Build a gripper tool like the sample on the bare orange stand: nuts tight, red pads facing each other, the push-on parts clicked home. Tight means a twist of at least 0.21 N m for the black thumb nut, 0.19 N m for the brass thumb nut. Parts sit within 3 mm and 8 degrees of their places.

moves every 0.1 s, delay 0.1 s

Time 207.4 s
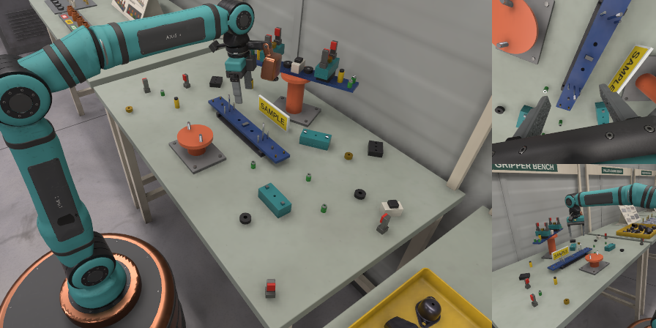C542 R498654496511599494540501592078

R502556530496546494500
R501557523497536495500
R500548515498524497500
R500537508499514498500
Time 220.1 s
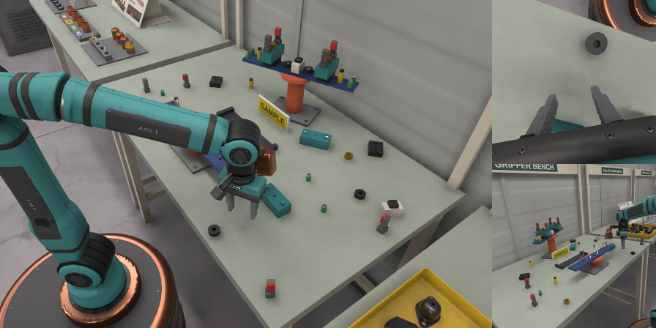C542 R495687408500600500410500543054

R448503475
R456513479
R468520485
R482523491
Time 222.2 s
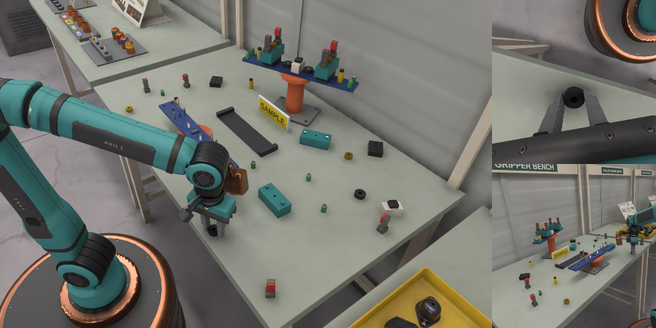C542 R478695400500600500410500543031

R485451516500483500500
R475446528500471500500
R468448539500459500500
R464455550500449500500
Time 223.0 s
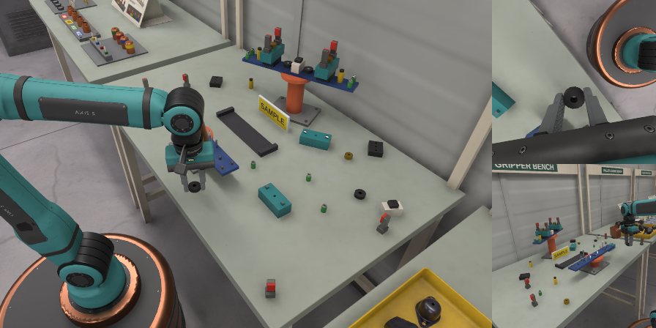C542 R464670421501600499405500469031

R482485569501434501500
R490489570501434501500
R496492572501434501500
R504496573501434501500
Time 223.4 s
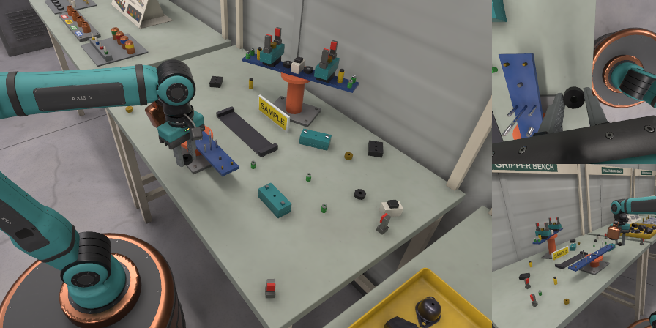C542 R459666441500600499445499417031

R509499574501435501500
R514504570501439501500
R516507563501446500500
R514512547501460500500
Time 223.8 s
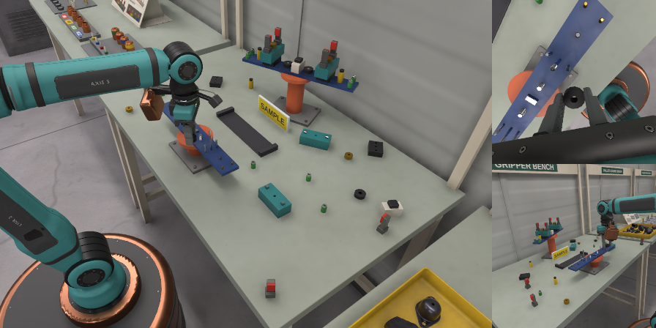C542 R461665460500600499500499400031

R510513530501475500500
R504511515501487500500
R502506507
hold
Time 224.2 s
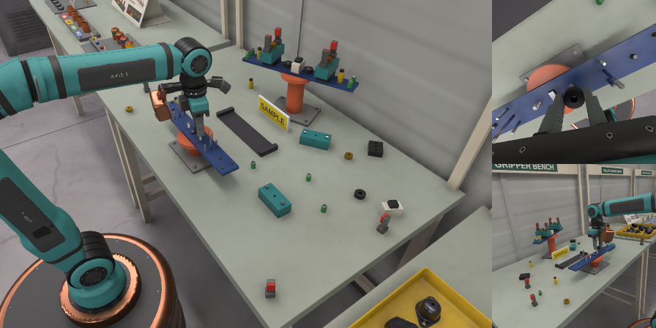C542 R465669472500600500534500406031

hold
hold
hold
R499501499
R499503499
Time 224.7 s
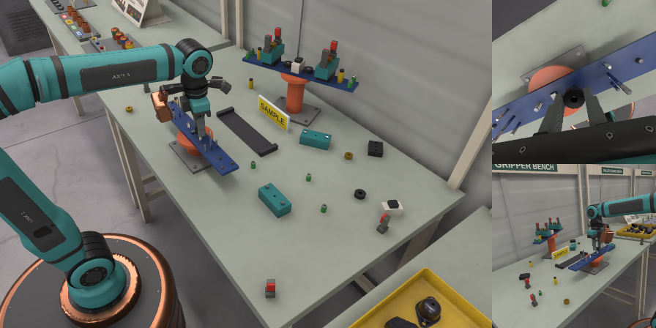C542 R465670473500600500536500407031

R499505499
R499507499
R499508499
R499508500
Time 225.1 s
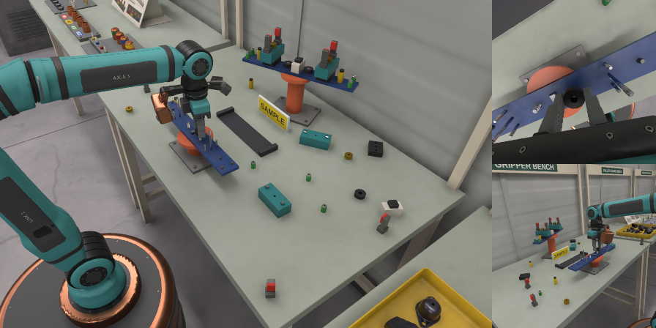C542 R465671473500600500536500407031

R499507500
R499505500
hold
hold
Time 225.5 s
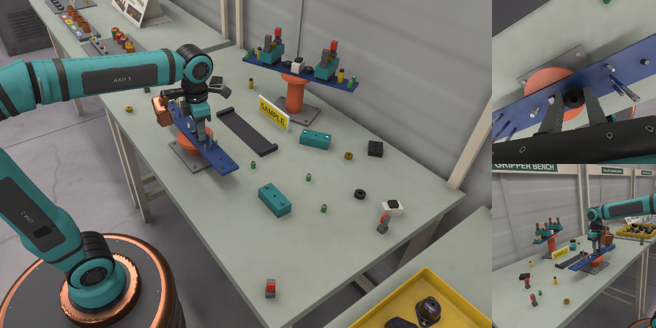C542 R465674472500600500536500407031

R499501500500500500500
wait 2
R499501500500523500500
R499501500500546500500
R499501500500567500500
R499501500500577500500
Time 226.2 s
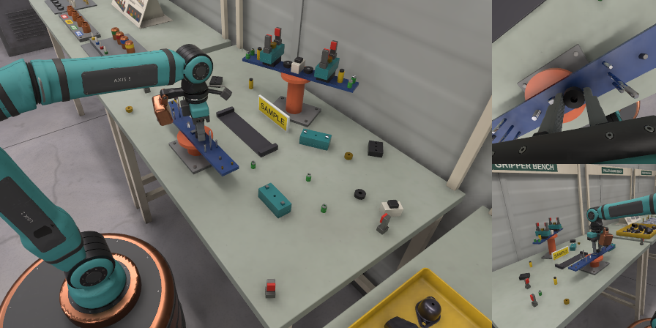C542 R465674472500600500521500402031

R499501500500580500500
R499501500500582500500
R499501500500582500500
R499501500500582500500
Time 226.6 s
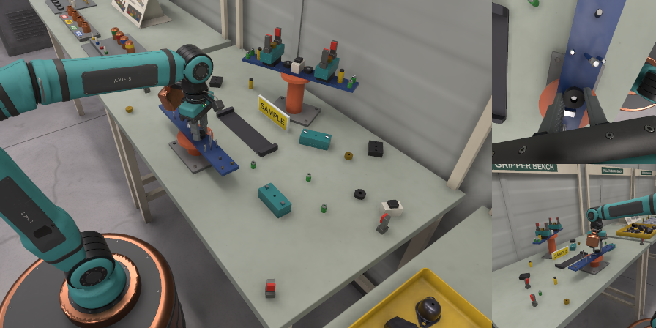C542 R465674472500600500445500416031

R499501500500582500500
R499501500500582500500
R499500500500582500500
R499500500500582500500
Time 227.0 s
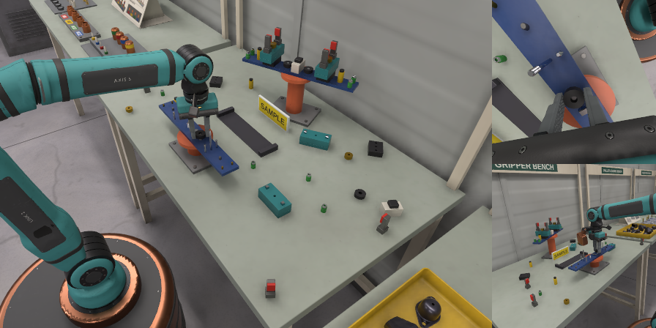C542 R465674472500600500401500485031

R499500500500582500500
R499500500500582500500
R499500500500582500500
R499500500500582500500
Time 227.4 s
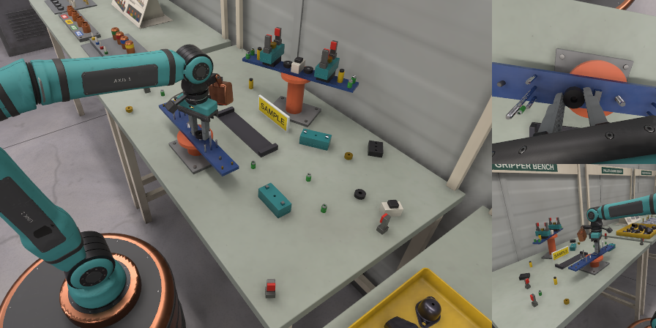C542 R465674472500600500430500571031

R499500500500581500500
R499500500500581500500
R499500500500581500500
R499500500500582500500
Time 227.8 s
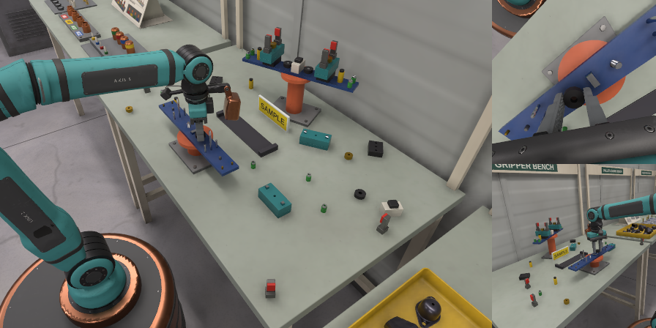C542 R465674472500600500506500600031

R499500500500582500500
R499500500500582500500
R499500500500581500500
R499500500500581500500
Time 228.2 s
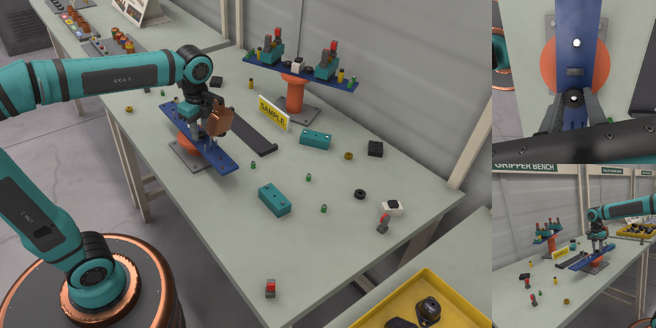C542 R465674472500600500572500570031

R499500500500581500500
R499500500500581500500
R499500500500581500500
R499500500500577500500
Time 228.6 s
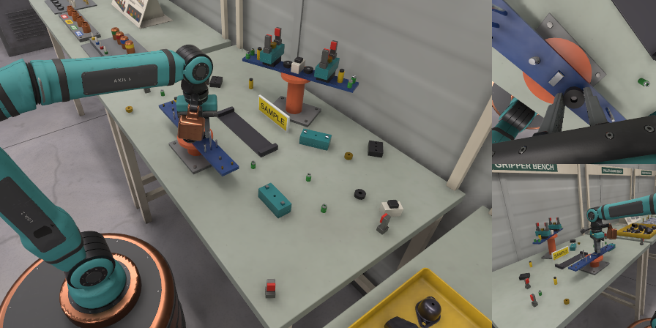C542 R465674472500600500599500483031

R499500500500558500500
R499500500500535500500
R499500500500516500500
hold
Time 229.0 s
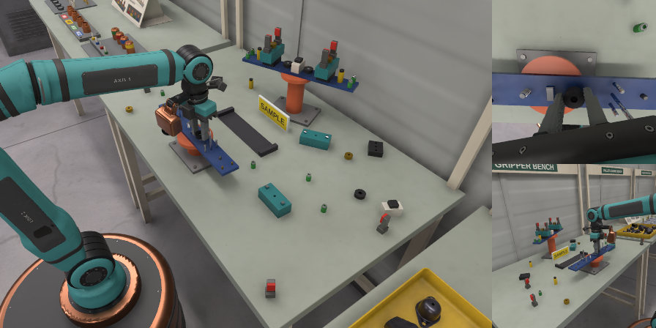C542 R465674472500600500574500433031

hold
hold
hold
R499500500500500500510
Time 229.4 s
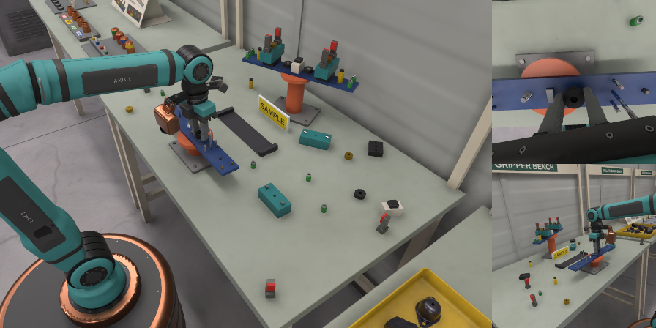C542 R465674472500600500570500429031

R499500500500500500507
hold
hold
R499498499500496500500
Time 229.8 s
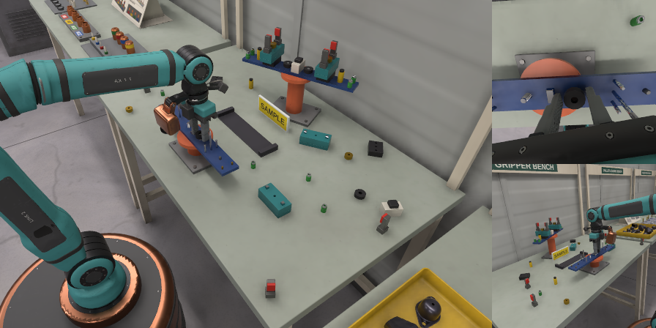C542 R465674473500600500570500429038

R499498500500476500500
R499498500500454500500
R499499500500434500500
R499499499500425500500
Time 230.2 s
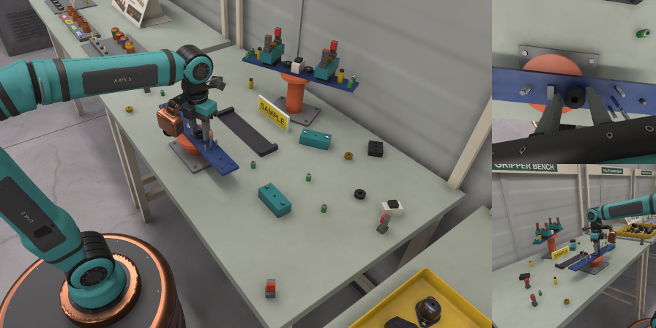C542 R465674473500600500586500448038

R499499499500421500500
R499499499500420500500
R499499500500419500500
R499499500500419500500
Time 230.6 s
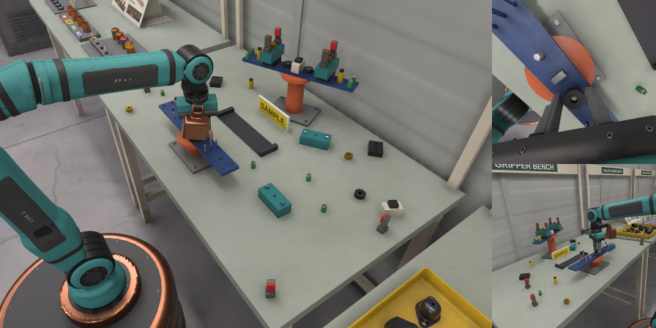C542 R465674473500600500597500526038

R499499500501419500500
R499499499501419500500
R499499499501419500500
R499499499500419500500
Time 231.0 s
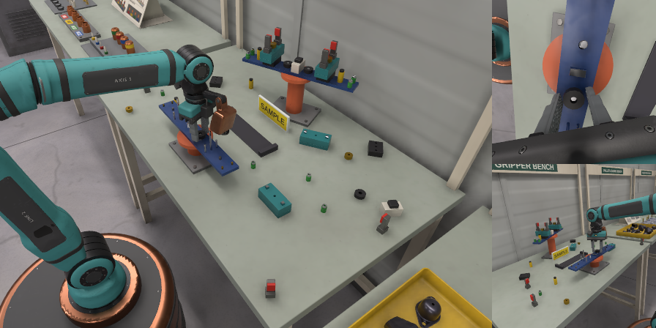C542 R465674473499600500545500589038

R499499499500419499500
R499499500500419500500
R499499500501420500500
R499499500501420500500
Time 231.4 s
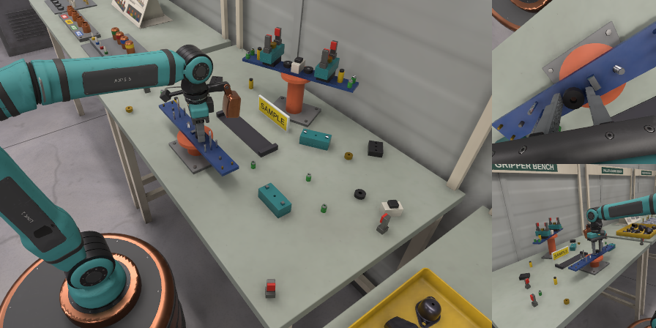C542 R465674473500600499455500589038

R500499499501420500500
R499499499500419500500
R499499499500419500500
R499499499500419500500
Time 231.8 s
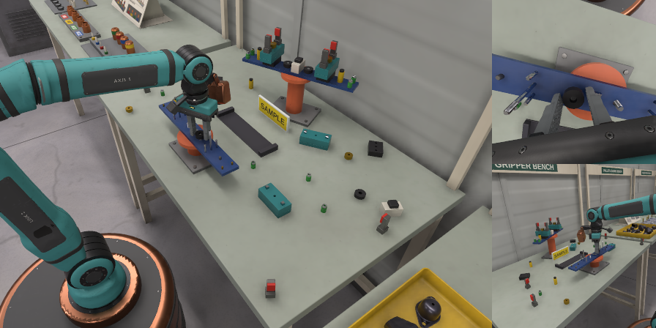C542 R465674473500600500407500537038

R499499499500419500500
R500499499500419500500
R500499500500419500500
R500499500500419501500
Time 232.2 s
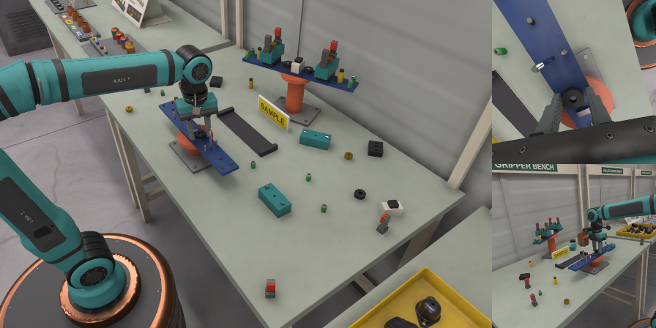C542 R465674472500600500410500456038

R499499500500419501500
R499499500500419501500
R499499500500420500500
R499499499500423500500
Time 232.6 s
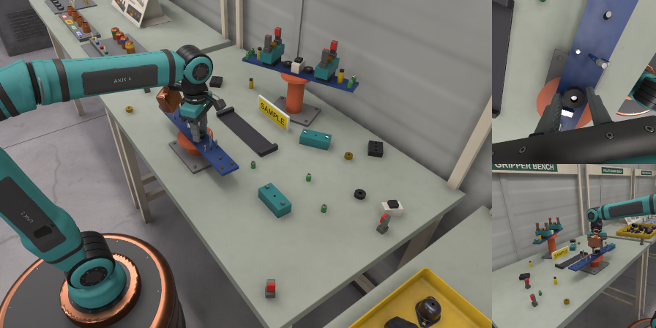C542 R465674473500600500483500401038

R499499499500443500500
R499499499500465500500
hold
R499499500500495500462
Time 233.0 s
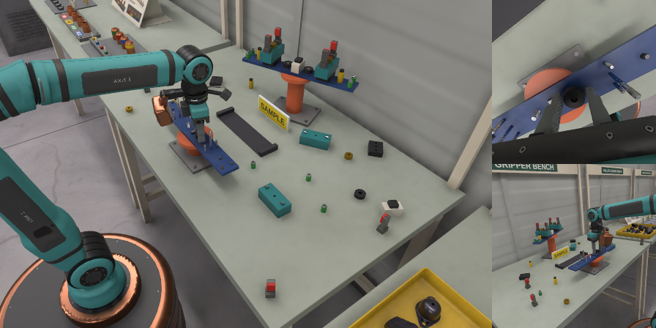C542 R465674473500600500531500405038

hold
hold
hold
R499499500500504500500
R499499500500523500500
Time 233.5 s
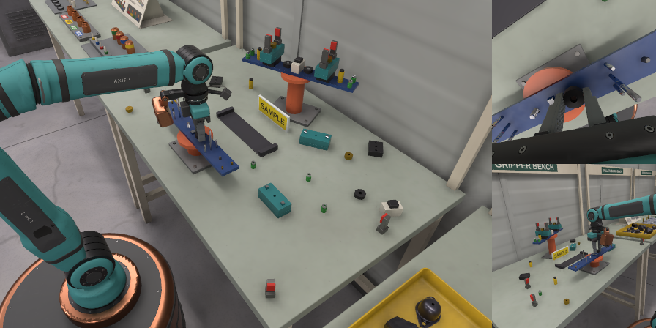C542 R465674472500600500533500405029

R499499500500546500500
R499499500500565500500
R499499500500575500500
R499499500500579500500
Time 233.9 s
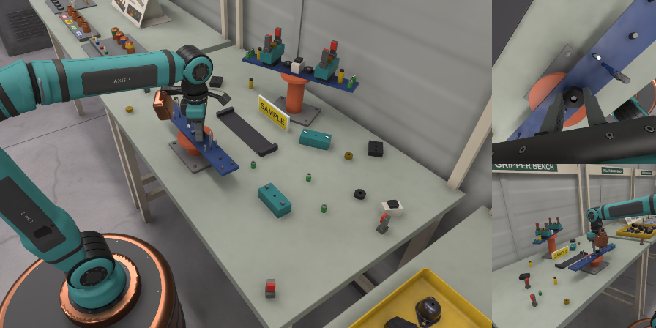C542 R465674472500600500480500402029

R499499500500580500500
R499499500500581500500
R499499500500581500500
R499499500500581500500
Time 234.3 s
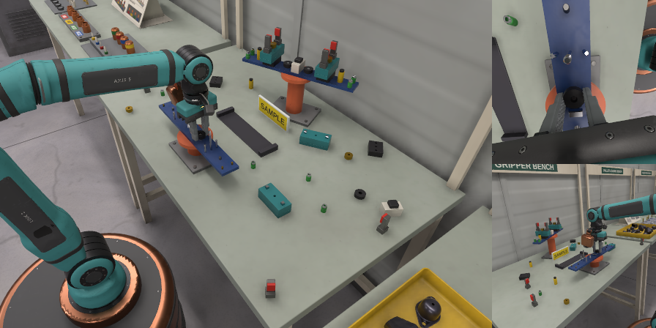C542 R465674473500600500420500440029

R499499499500581500500
R499499499500581500500
R499499499500581500500
R499498499500581500500
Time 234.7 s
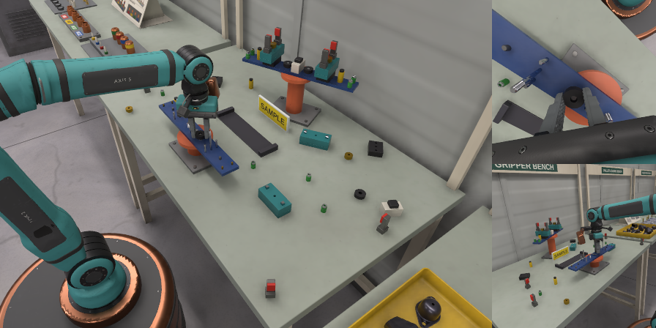C542 R465674473500600500404500529029

R498498499500581500500
R498498499500581500500
R498498500500581500500
R498498500500580500500
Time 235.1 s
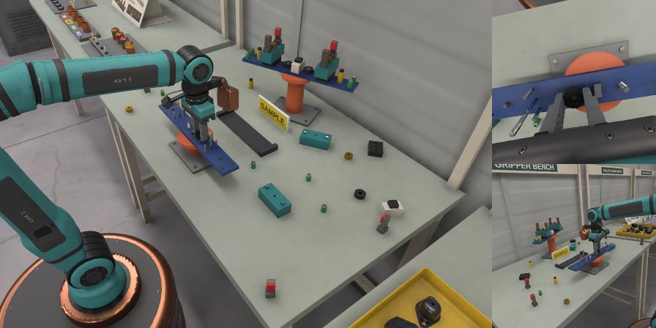C542 R465674473500600500448500585029

R498498500500580500500
R498498500500581500500
R498498500500581500500
R498498500500581500500
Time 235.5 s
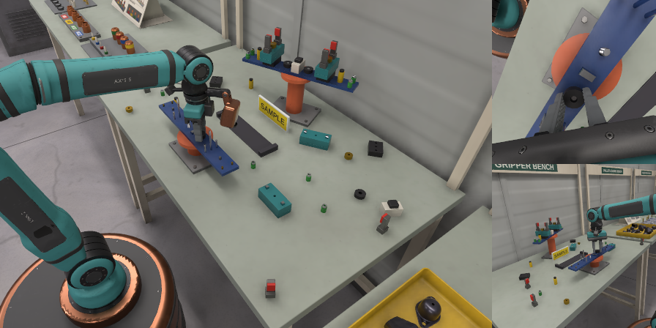C542 R465674472500600500538500593029

R498498500500581500500
R498498500500581500500
R498498501500581500500
R498498501500581500500
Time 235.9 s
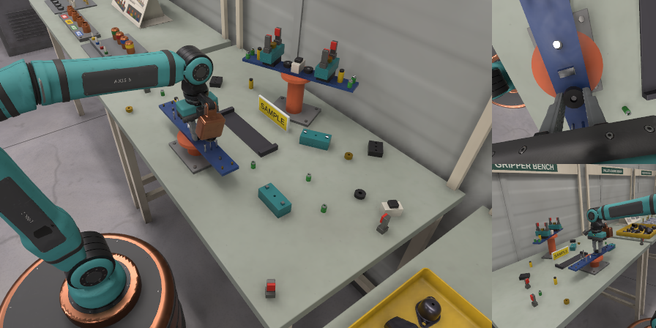C542 R465674472500600500590500544029

R498498501500581500500
R499498501500581500500
R499498501500577500500
R499498501500557500500
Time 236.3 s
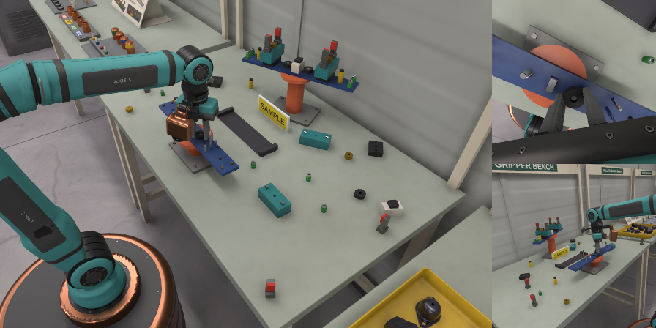C542 R465674472500600500593500463029

R499498501500535500500
hold
hold
hold
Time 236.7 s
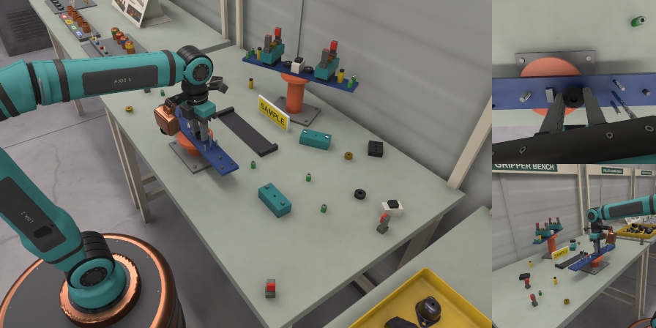C542 R465674472500600500571500430029

hold
hold
R499498501500499500510
R499498501500499499509
hold
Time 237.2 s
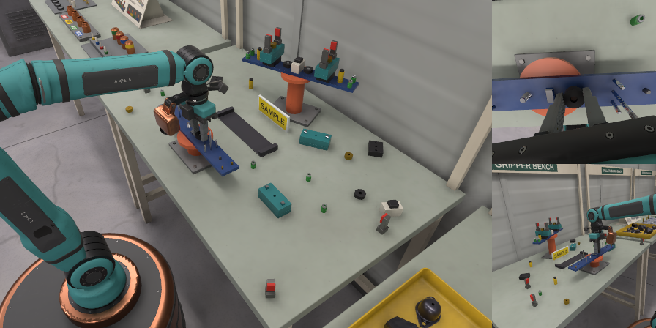C542 R465674473500600500570500429039

hold
R499499499500496500500
R499499499500477500500
R499499499500454500500
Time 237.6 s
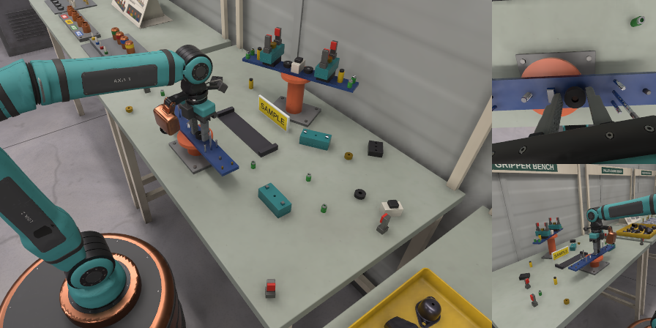C542 R465674473500600500571500430038

R499499499500435500500
R499499499500425500500
R500499500500421500500
R500499500500420500500
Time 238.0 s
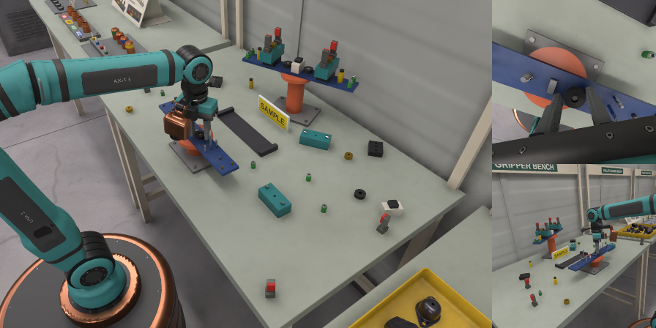C542 R465674473500600500599500485038

R499499500500419500500
R499499499500419500500
R499499499500419500500
R499499499500419500500
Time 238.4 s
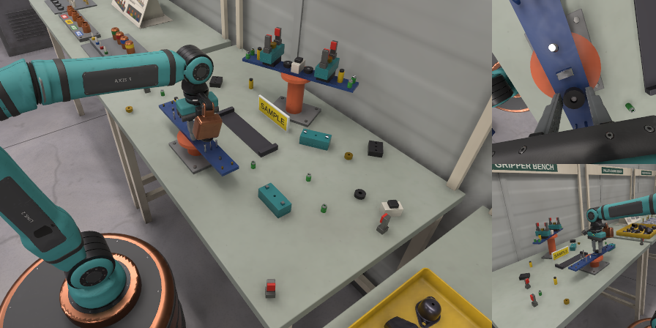C542 R465674473500600500578500563038

R499499500500419500500
R499499500501419500500
R499499500501420500500
R499499499501420500500
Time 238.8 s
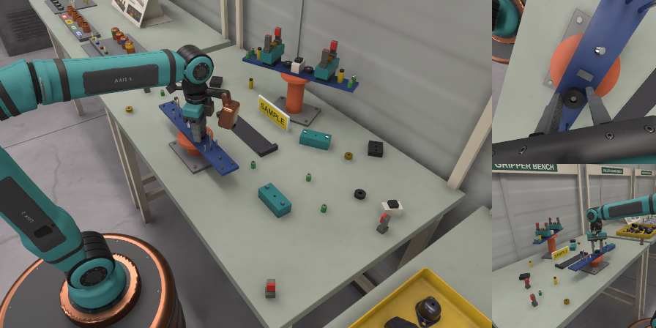C542 R465674473499600500505501600038

R499499499501420500500
R499499499501419500500
R499499499501419500500
R499499499500419500500
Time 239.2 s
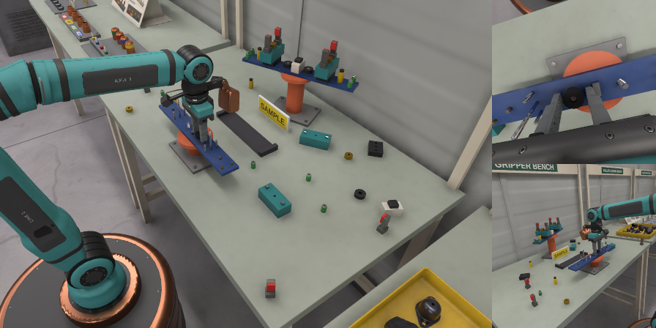C542 R465674473500600500430500571038

R499498499500419500500
R499498500500419500500
R500499500500419500500
R500499500500419500500
